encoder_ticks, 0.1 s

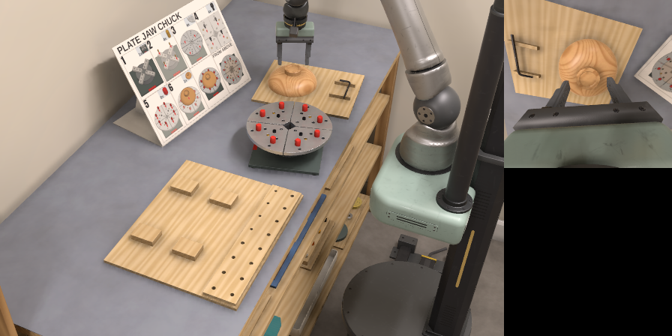R joints 16 27 -8 102 5 52 39, 509 -197 93, 0 0 -100, 91 41 0, 71. Torso joints 479. Base. Camera -141 1509 1205, 32 -69 -65, -91 -42 0
2233,2354,1953,3208,2104,2636,2490,71,479,0,0,2048

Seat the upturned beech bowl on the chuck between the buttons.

2234,2361,1954,3212,2105,2625,2489,71,479,0,0,2048
